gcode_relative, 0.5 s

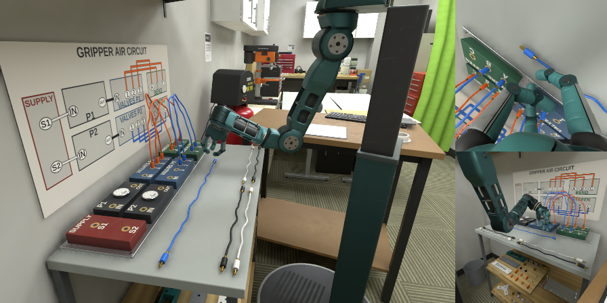R 496 100 934, 39 -17 -90, -35 88 -32, 27, tips 0 29 107, 15 9 153, -16 9 152. Base. Camera -162 966 1350, 52 -78 -36, -83 -56 0

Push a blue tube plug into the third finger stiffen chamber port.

G91 G1 X0.9 Y-13.3 Z-14.3 A-19.4 B1.8 C9.5 S26.9
